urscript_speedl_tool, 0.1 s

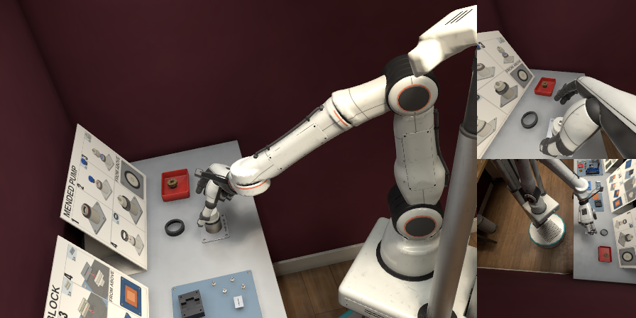R -237 971 1017, -55 84 -1, -2 0 100, 106, tips 21 4 176, 33 131 178, 9 132 178, -14 57 94, -30 56 85. Base. Camera 1069, -9 62 78, 99 14 0

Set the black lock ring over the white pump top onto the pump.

speedl(in_tool([0.028, 0.005, 0.026, 0.39, -0.22, -0.55]), a=5)
rq_move(95)
set_thumb([-0.001, -0.012, -0.001])
set_index([0.000, -0.022, 0.002])
set_middle([0.000, -0.028, 0.000])
set_ring([0.000, 0.000, 0.000])
set_little([0.000, 0.000, 0.000])
set_base([0.000, 0.000, 0.00])
